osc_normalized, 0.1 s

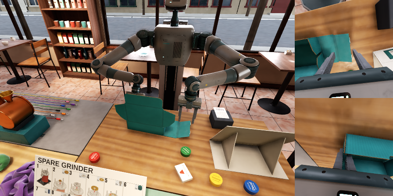R 563 -218 37, 55 -3 -83, 6 100 0, 9. L 605 146 93, 0 -1 -100, 7 100 -1, 71. Base. Camera 1375 63 756, -81 -17 -56, -20 98 -1

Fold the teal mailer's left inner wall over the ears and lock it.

[0.000, 0.000, 0.000, 0.000, 0.000, 0.000, 0.93, 0.001, 0.002, -0.085, 0.000, 0.000, 0.000, -0.11, 0.000, 0.000, 0.000]
